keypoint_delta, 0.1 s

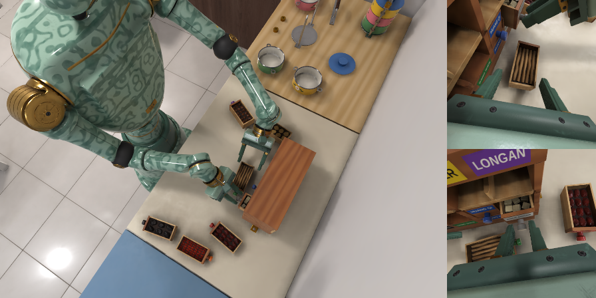R 22 1006 199, 57 75 -33, -50 0 -86, 28. L 76 1024 333, -30 68 -67, -91 0 41, 72. Base. Camera 1090, -2 93 36, 100 2 0

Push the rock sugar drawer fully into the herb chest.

R502501498502499504498499497 L500500500 B500500500
